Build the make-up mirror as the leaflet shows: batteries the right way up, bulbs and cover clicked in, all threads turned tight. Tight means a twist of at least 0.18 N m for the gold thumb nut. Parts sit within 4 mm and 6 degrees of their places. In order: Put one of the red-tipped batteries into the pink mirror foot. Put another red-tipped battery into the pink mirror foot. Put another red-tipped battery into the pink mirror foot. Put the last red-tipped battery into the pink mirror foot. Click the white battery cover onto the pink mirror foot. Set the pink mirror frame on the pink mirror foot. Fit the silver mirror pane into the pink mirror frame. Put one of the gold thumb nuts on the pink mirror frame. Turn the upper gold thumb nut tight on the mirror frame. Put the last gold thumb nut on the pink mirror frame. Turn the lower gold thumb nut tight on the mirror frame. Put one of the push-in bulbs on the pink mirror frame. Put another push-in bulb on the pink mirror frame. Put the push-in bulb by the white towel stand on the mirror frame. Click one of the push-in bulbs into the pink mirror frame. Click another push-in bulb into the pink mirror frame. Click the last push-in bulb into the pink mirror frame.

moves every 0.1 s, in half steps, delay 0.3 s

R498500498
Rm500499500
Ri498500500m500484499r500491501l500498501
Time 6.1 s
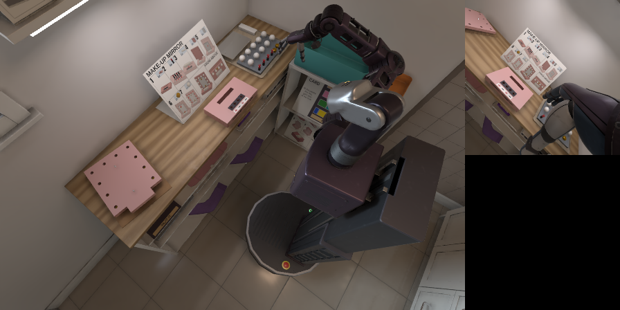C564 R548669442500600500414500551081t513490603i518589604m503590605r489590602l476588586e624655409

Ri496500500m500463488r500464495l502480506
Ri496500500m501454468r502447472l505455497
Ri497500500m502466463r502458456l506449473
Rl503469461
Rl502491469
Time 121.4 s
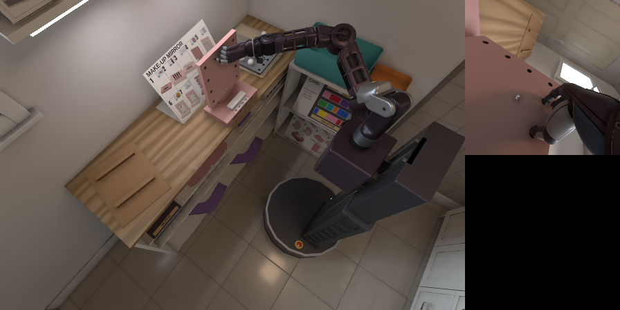C564 R478674454422524558440496420024t512517604i514570605m505538553r491536547l482535543e592653443

hold
hold
hold
R502506496
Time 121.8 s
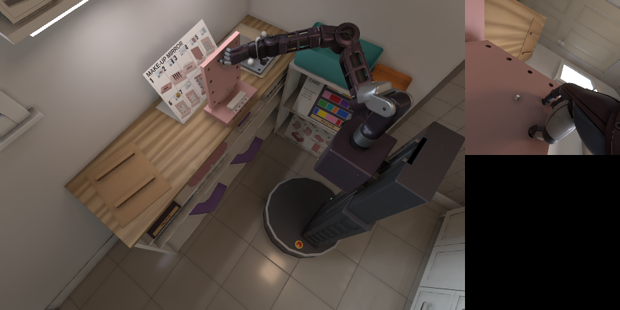C564 R481675453422524558440499420024t513517604i514570605m505538553r491536547l482535543e594653443

R502514494
R502518494502500498500
R502518496t503532488i504461487
R502514496t501511498i501486499
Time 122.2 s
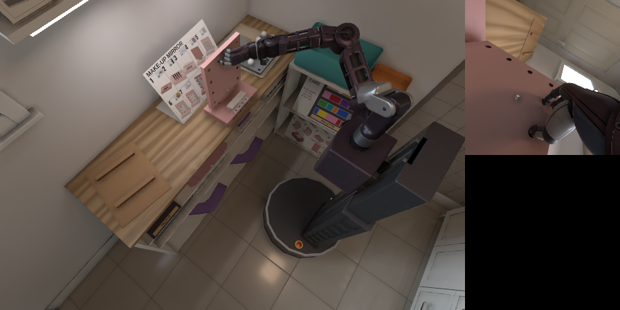C564 R481677452422524558440499420024t513517604i514570605m505538553r491536547l482535543e594654444

R502510496t500499500i501501500
Rt499498499i501504500
Rt499497499i500506500
R500502496t498490499i499507500m500499504r500500501l500500501
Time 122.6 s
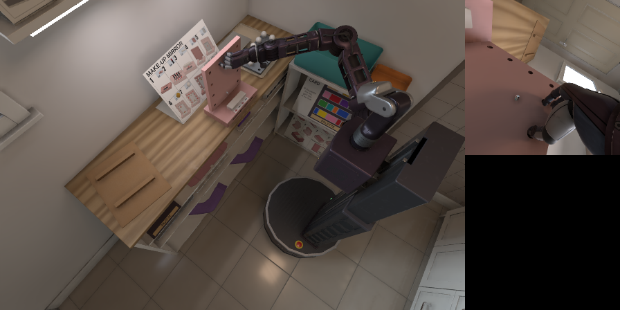C564 R481680453422524558440500420027t514514604i514570605m505538553r491536547l482535543e594657445

Rt498491500i499503500m500500505r500498505l500498505
Rt498492500i499500500m500500505r500499504l500499503
Rt499492501m500500505
Rm500499504r500500502l500500501
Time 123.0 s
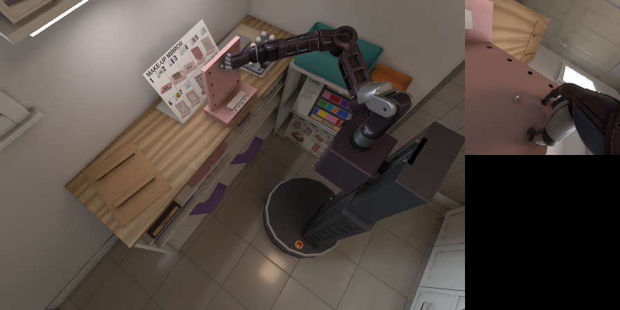C564 R481680452422524558440500420032t513510603i513574605m505537556r491535549l482534545e594658445

hold
R504498498
R513498491i500503500m500500501r500500502l501500501
R528498480t500492500l501500501
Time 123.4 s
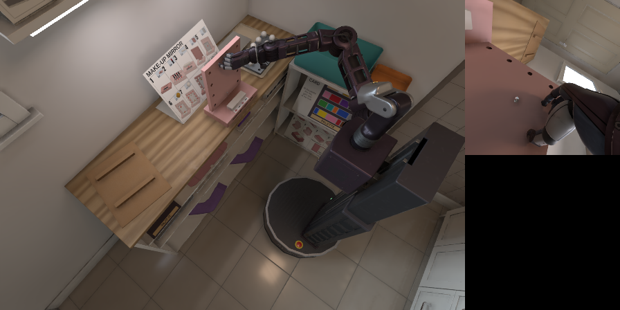C564 R481681452422524558440500420033t512509605i513572605m505536561r491535553l481533547e594658445

R545498468l500500501
R558498457t500496500i500499500l500500501
R565500447t500503500i500496500r500499501
R567500445t500505500i500496500
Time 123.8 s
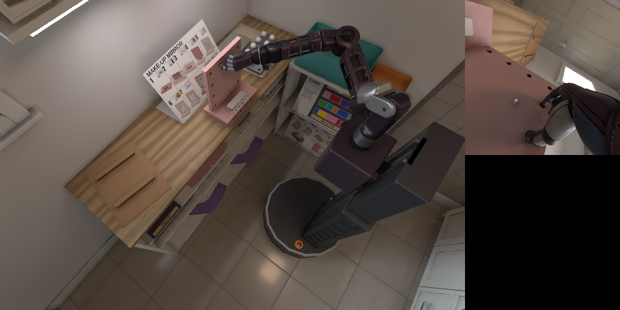C564 R486681449423524558440500420040t512503605i513575605m505536562r491534554l482533549e599658447

R556500452t500505500
R539498467
R517500483
hold
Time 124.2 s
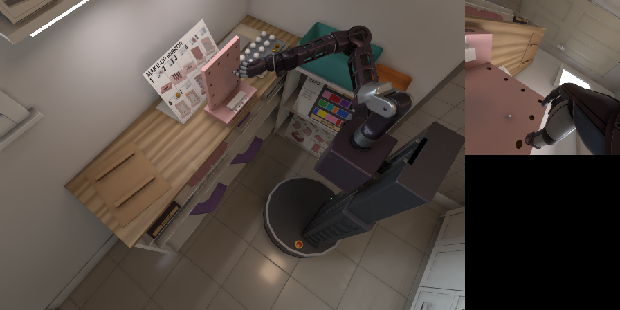C564 R500680438423524559440500420035t512507605i513571605m505536562r491534555l482533549e611660449

hold
R500500496
hold
hold
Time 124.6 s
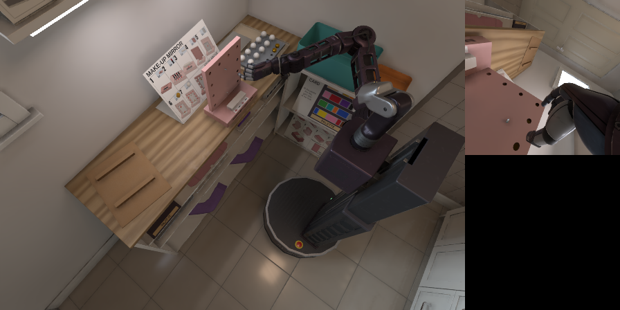C564 R502681437422524558440500420033t512508605i513571605m505536562r491534555l482533549e612661449

hold
hold
R498498500
R498500500
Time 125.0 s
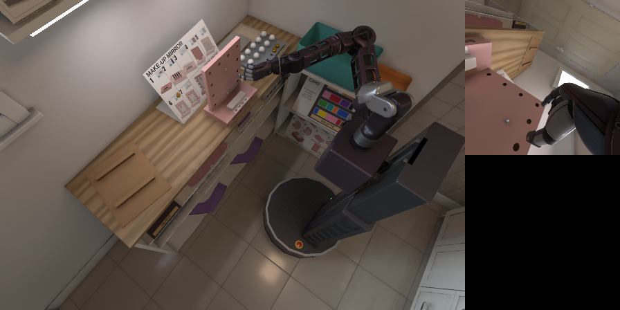C564 R502681436422524558440500420033t512508605i513571605m505536562r491534555l482533549e613661449

hold
hold
hold
Ri500501501m500500501
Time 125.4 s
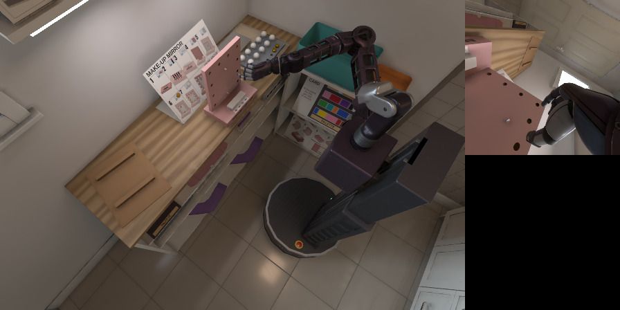C564 R502681437422524558440500420033t512508605i513571605m505536562r491534555l482533549e612661449

Rt500496501i501505501m499501510
Rt500489500i504512500m499512528
Rt500484499i505513499m499537539
Rt500486498i506512498m501548530
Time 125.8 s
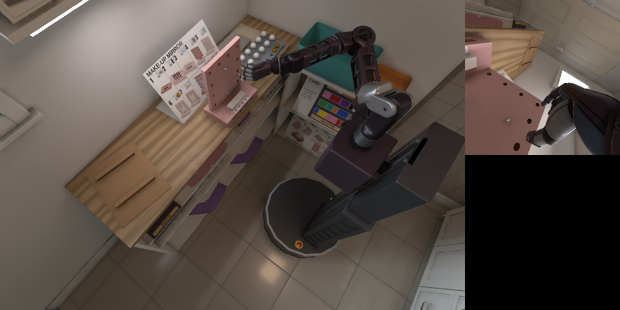C564 R502681437422524558440500420035t512507605i513573606m505536565r491534555l482533549e612661449

Rm501540513
Rm501521501
hold
hold
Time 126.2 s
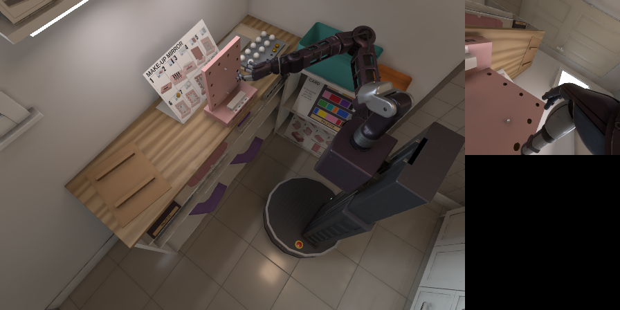C564 R502681437422524558440500420081t512491604i519588604m505582606r491534555l482533549e612661449

R500494498t500511501i500485501m500488500l501499501
R500492498
Rt500514500i500487500m500488500
R498498496t500512500i500488500m500488500
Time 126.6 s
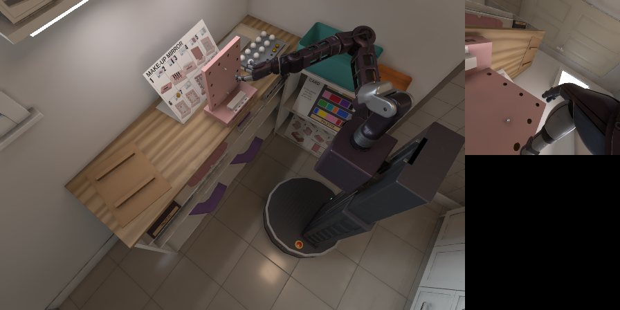C564 R502680437422524558440500420073t512496604i520580606m505582605r491534556l482533550e613661449

R498498498t500513500i500488500m500488500
R500498498t500514500i500488500m500488500
Rt500512500i500495500m500489500
Rt500503500i500495500m500495500
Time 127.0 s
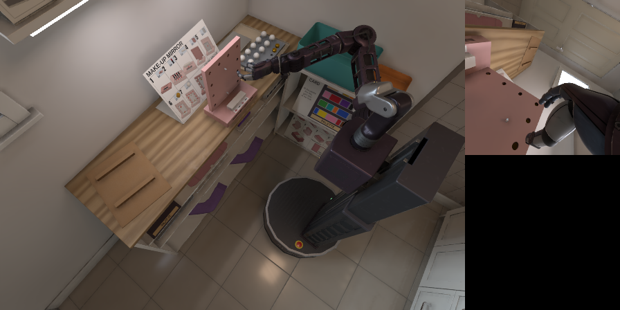C564 R502680437422524558440500420046t512509604i520566605m505569605r491533556l482532550e612660449

Rt500503500m500496500
R498496498t501505499i500497499m500497499
R498486498t501500500i500499500m500499500e500484500
R500474496t501508498i499496499m500496499r500500499l500500499e502472500
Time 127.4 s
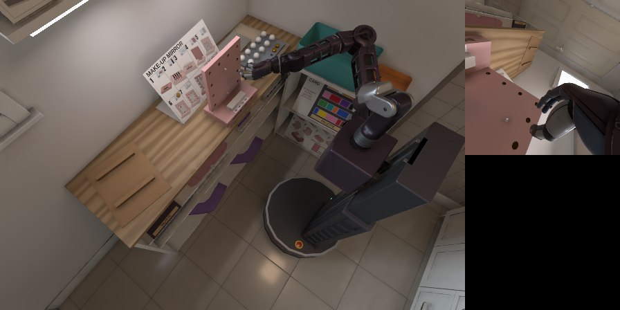C564 R502680437422524558440500420028t512518604i520558605m505560605r491533556l482532550e613660449

R500462496t500499500i500500501m500500501r500501500l500501500e502462500
R500454496t500506499i500498500m500497499r500500499e502456498
R500448498t499497501i500502500m500501500r500500501e502450496
R500452498m500501500e502454498
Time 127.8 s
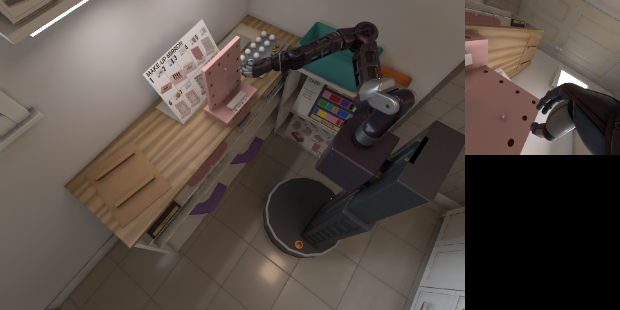C564 R502675437422524558440500420019t513524603i519556605m505556605r492534555l482533550e613654448

R500456496i500502500l500499500e502458500
R498458496e500460500
R498460498e500462500
R500462498e502462500
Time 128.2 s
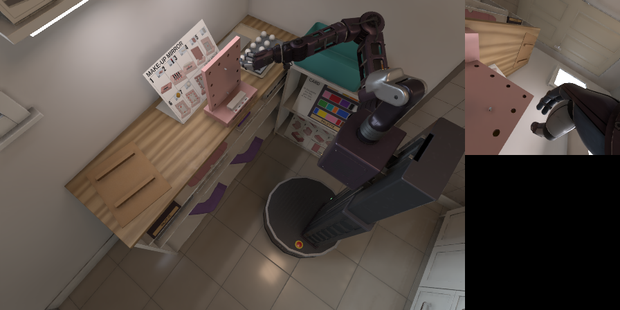C564 R502664437422524558440500420023t512522604i519557605m505557605r492534556l482533550e613644448

R500464498r500500499e502464502
R500456498e502458500
R500458496e502458500
R500460496e502460500
